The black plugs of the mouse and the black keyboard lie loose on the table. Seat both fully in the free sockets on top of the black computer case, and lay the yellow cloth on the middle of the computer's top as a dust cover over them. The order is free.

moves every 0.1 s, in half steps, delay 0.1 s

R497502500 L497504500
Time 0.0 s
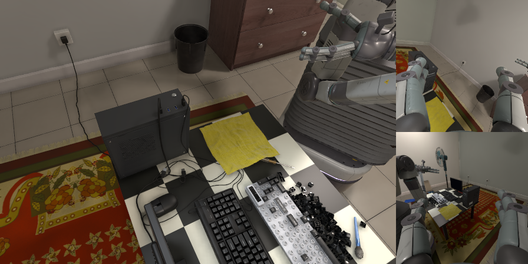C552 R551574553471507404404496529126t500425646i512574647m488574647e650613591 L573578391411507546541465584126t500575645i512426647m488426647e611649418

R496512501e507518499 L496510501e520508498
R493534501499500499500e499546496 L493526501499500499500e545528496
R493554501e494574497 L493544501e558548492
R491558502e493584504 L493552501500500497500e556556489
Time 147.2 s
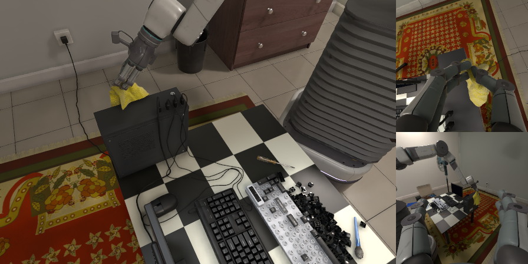C552 R551546553472507404404497528126t500425646i512574647m488574647e650574574 L450621387442576469476521595000t500521643i512508642m488508642e548510395

L509434522519472512500
L515434525518474511500
L529442531514480509500
L540452537510486507500
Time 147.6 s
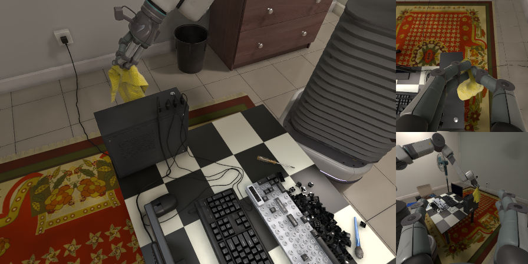C552 R551546553472507404404497528126t500425646i512574647m488574647e650574574 L453607391442575468457506590000t500521643i512508642m488508642e552499391

L551466540506490503500e535450470
L558476542e533466462
L563482545e533468464
L565488541t500495498i500502499m500502499
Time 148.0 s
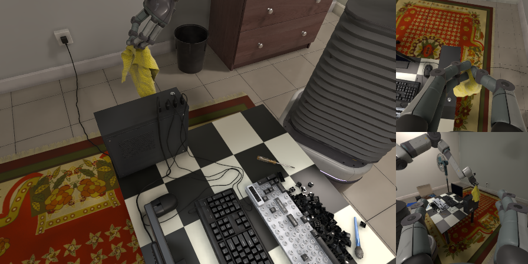C552 R551546553472507404404497528126t500425646i512574647m488574647e650574574 L464597400442574467451500587000t500521643i512508642m488508642e558491384

L568490535t500496499i500501500m500501500
L573496528
L574504518
L577508510
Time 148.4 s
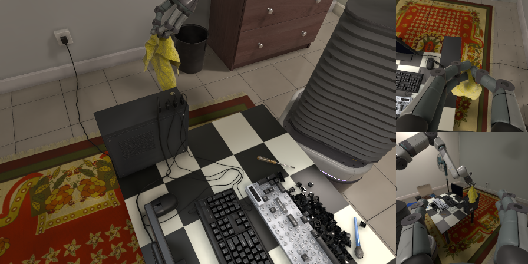C552 R551546553472507404404497528126t500425646i512574647m488574647e649574574 L480594407442574467451500587000t500521643i512508643m488508643e563486380

L576512503
L577514497
L573518484
L569520472
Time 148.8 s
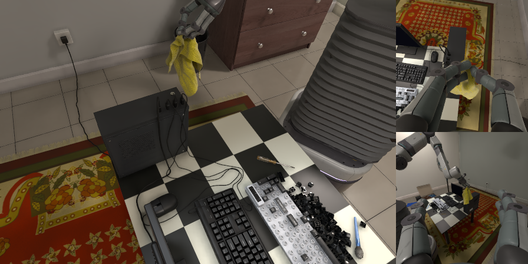C552 R551546553472507404404497528126t500425646i512574647m488574647e649574574 L497596409442574467451500587000t500521643i512508643m488508643e568483376

L558522457
L546522452
L533522456
L525518466
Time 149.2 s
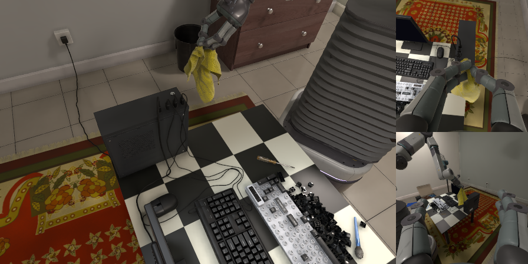C552 R551546553472507404404497528126t500425646i512574647m488574647e649574574 L510599401442574467451500587000t500521643i512508643m488508643e573482370

L512510481
hold
hold
hold
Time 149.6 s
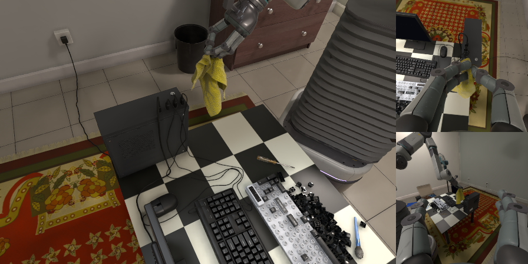C552 R551546553472507404404497528126t500425646i512574647m488574647e649574574 L514601396442574467451500587000t500521643i512508643m488508643e575481367

hold
hold
hold
L497502500
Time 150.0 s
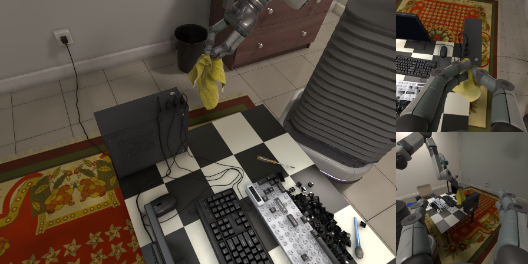C552 R551546553472507404404497528126t500425646i512574647m488574647e649574574 L514601396442574467451500587000t500521643i512508643m488508643e575481368

hold
hold
hold
hold
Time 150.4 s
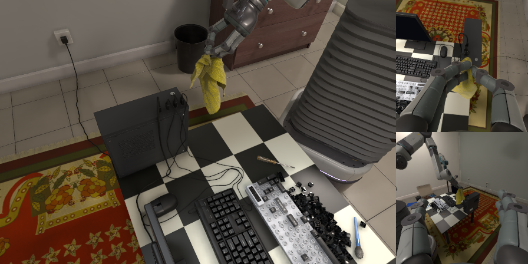C552 R551546553472507404404497528126t500425646i512574647m488574647e649574574 L514601396442574467451500587000t500521643i512508643m488508643e575481368

hold
hold
hold
hold
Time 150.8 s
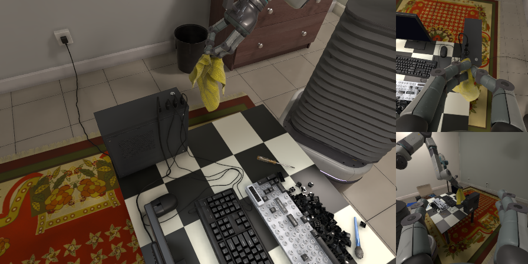C552 R551546553472507404404497528126t500425646i512574647m488574647e649574574 L514601396442574467451500587000t500521643i512508643m488508643e575481368

hold
hold
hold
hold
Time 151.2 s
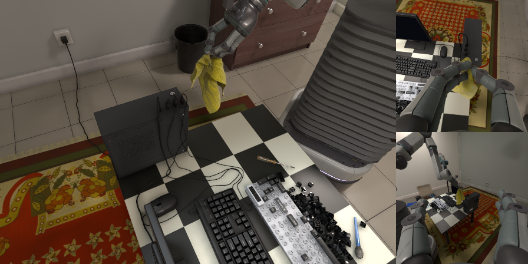C552 R551546553472507404404497528126t500425646i512574647m488574647e649574574 L514601396442574467451500587000t500521643i512508643m488508643e575481368

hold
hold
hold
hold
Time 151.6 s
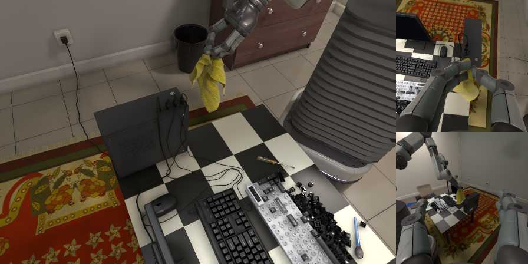C552 R551546553472507404404497528126t500425646i512574647m488574647e649574574 L514601396442574467451500587000t500521643i512508643m488508643e575481368

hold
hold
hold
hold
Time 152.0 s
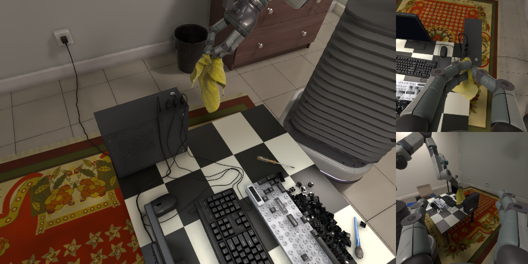C552 R551546553472507404404497528126t500425646i512574647m488574647e649574574 L514601396442574467451500587000t500521643i512508643m488508643e575481368

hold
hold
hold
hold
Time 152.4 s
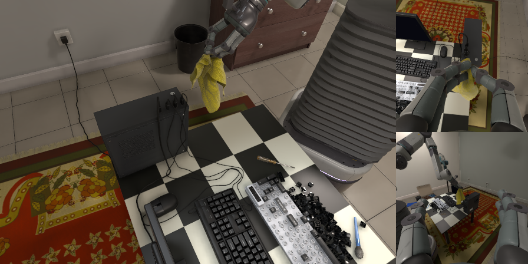C552 R551546553472507404404497528126t500425646i512574647m488574647e649574574 L514601396442574467451500587000t500521643i512508643m488508643e575481368

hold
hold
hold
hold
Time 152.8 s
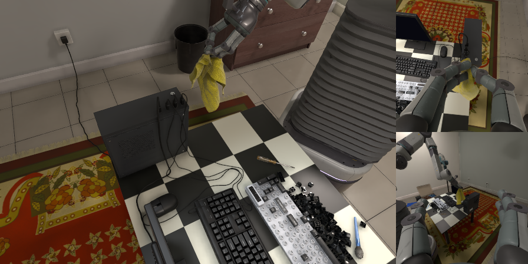C552 R551546553472507404404497528126t500425646i512574647m488574647e649574574 L514601396442574467451500587000t500521643i512508643m488508643e575481368

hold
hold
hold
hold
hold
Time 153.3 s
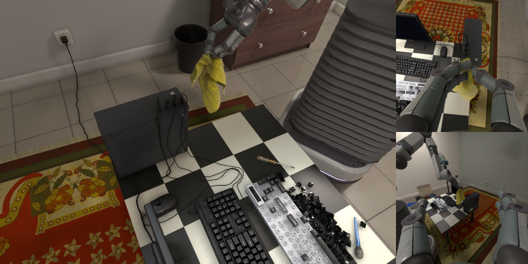C552 R551546553472507404404497528126t500425646i512574647m488574647e649574574 L514601396442574467451500587000t500521643i512508643m488508643e575481368

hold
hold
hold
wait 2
L476508489
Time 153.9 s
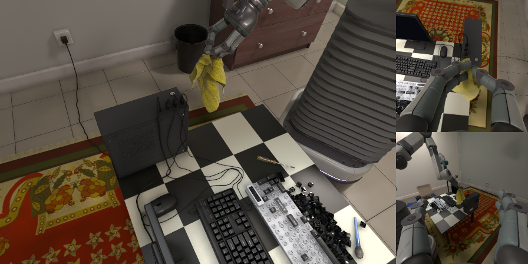C552 R551546553472507404404497528126t500425646i512574647m488574647e649574574 L514601396442574467451500587000t500521643i512508643m488508643e575481368

L456514476
L443518468
L442518467
L442516467
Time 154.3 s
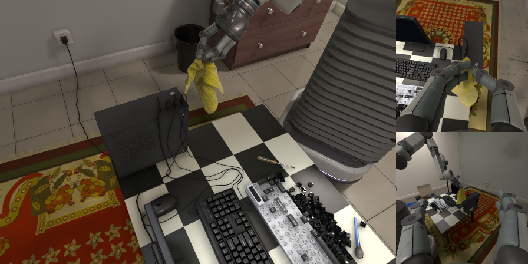C552 R551546553471507404404497528126t500425646i512574647m488574647e649574574 L507603392442574467450500587000t500521643i512508643m488508643e574483367

L442516467e498512491
L440518468
L439522469
L440524471501500499500
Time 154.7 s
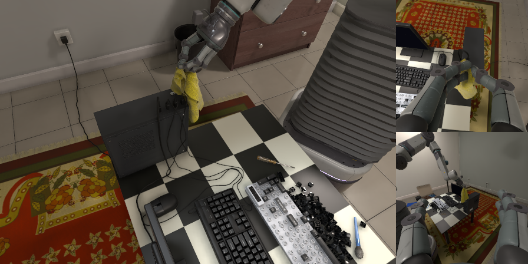C552 R551546553471507404404497528126t500425646i512574647m488574647e649574574 L495606385442574467450500587000t500521643i512508643m488508643e571488366

L442526472
L442526472503502497500
L442528472
L442528472500500497500
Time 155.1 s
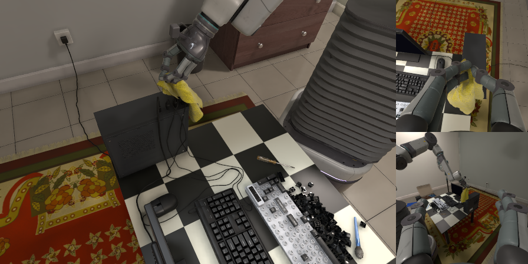C552 R551546553471507404404497528126t500425646i512574647m488574647e649574574 L483610378443576468451500587000t500521643i512508643m488508643e567495366

L442532475
L444534478t500493497i500503498m500503498
L444536475t500496498i500501499m500501499
L444538475
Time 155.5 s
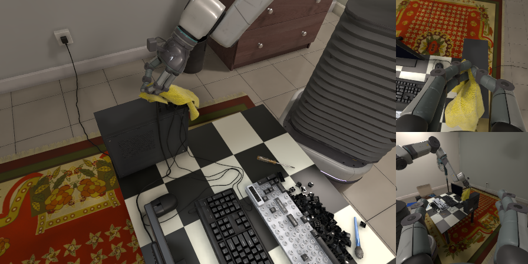C552 R551546553471507404404497528126t500425646i512574647m488574647e650574574 L471616373444576468451500587000t500521643i512508643m488508643e562502369

L446540477t500496499
L447542478t500494498i500502499m500502499
L448546480t500492497i500504498m500504498
L453552481t500495498i500502499m500502499
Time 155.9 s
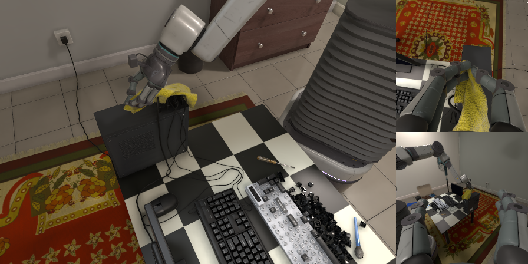C552 R551546553471507404404497528126t500425646i512574647m488574647e650574574 L461624368444576468451500587000t500521643i512508642m488508642e556511374

L458552484t500492497i500504498m500504498
L469550487t500489496i500506497m500506497
L483544494t500487495i500508496m500508496
L492528497t500492497i500504498m500504498
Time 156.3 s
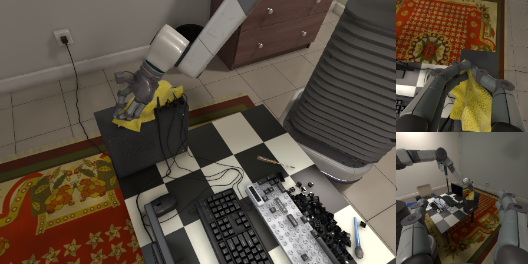C552 R551546553471507404404497528126t500425646i512574647m488574647e650574574 L452634365444576468451500587000t500521643i512508642m488508642e550522382

Lt500496499i500501500m500501500
L496506498
hold
hold
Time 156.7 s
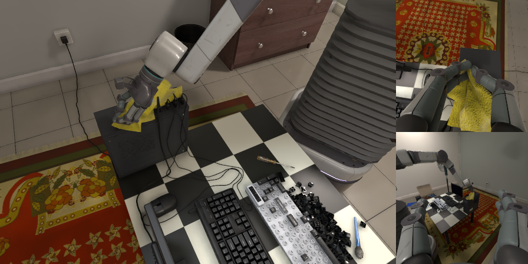C552 R551546553472507404404497528126t500425646i512574647m488574647e650574574 L452637365444576468451500587000t500521643i512508643m488508643e550525383

hold
hold
hold
L501480504e515464469
L508454512e521440461
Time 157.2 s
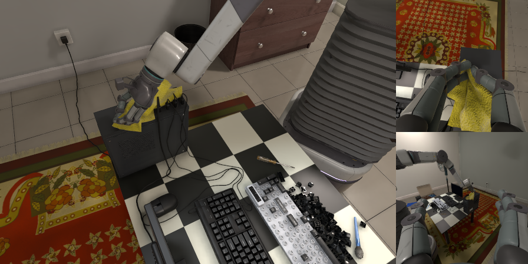C552 R551546553472507404404497528126t500425646i512574647m488574647e650574574 L452637365444576468451500587000t500521644i512508643m488508643e550525383

L512432519500500503500e527424459
Re510506505 L518430519e531424463
L519428521499500501500t500494498i500502499m500502499e534424466
L523430525499498501500t500492497i500504498m500504498
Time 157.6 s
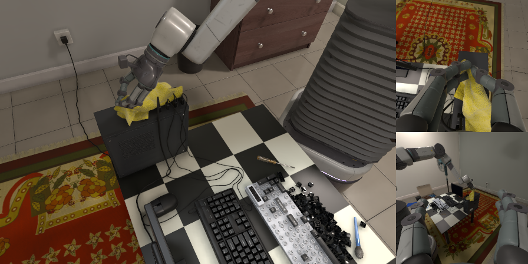C552 R551546553472507404404497528126t500425646i512574647m488574647e650574574 L456621369442575468451500587000t500521644i512508643m488508643e554513376

L527432529t500489495i500506496m500506496
L533436532t500486494i500508495m500508495
L537438537t500484493i500509494m500509494
L541442538t500482492i500511493m500511493
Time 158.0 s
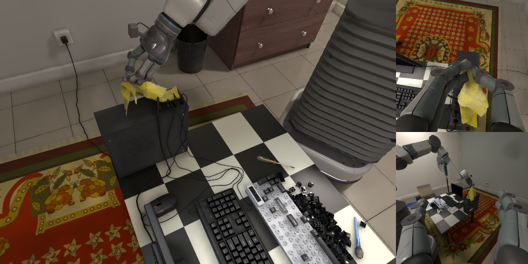C552 R551546553472507404404497528126t500425646i512574647m488574647e650574574 L464606376442575467451499587000t500520643i512509642m488509642e560500372

L547444539
L551452537t500482492
L557464538
L565476538t500484493i500509494m500509494e543450493
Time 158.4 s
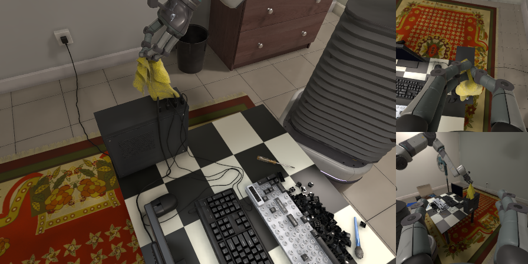C552 R551546553472507404404497528126t500425646i512574647m488574647e649574574 L475594384442575467450499587000t500520643i512509642m488509642e567487372

L572486537t500490497i500505497m500505497
L572494534t500491497
L575500531t500492497i500504498m500504498
L577506527t500497499i500501500m500501500
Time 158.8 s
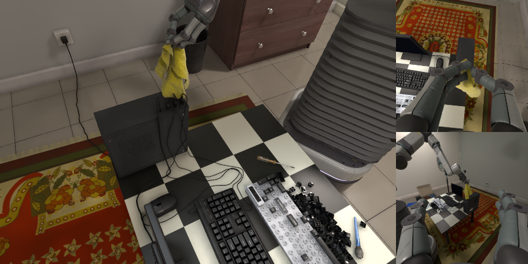C552 R551546553472507404404497528126t500425646i512574647m488574647e649574574 L491591391442575467450499587000t500520643i512508643m488508642e574480371

L579516517
L578524507
L571534494500500500500i500501499m500501499
L561540484
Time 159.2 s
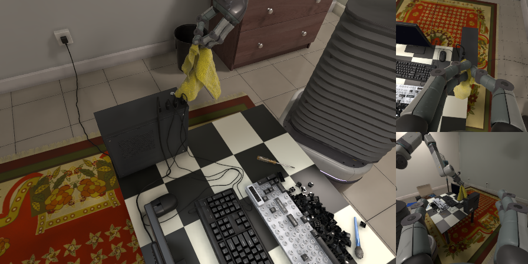C552 R551546553472507404404497528126t500425646i512574647m488574647e649574574 L508594395442575467450500587000t500521644i512508643m488508643e579477368

L539538475
L520532471
L504520480
hold
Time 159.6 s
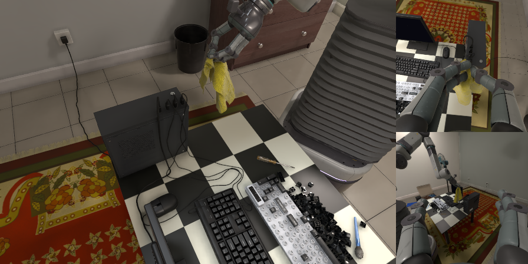C552 R551546553472507404404497528126t500425646i512574647m488574647e649574574 L516600389442574467451499587000t500520643i512508643m488508643e580479364

hold
hold
hold
hold
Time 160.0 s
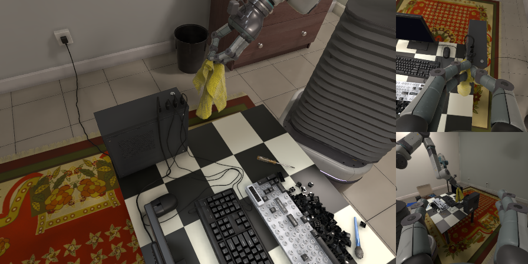C552 R551546553472507404404497528126t500425646i512574647m488574647e649574574 L516601389442574467450500587000t500520643i512508643m488508643e580480364

hold
hold
hold
hold
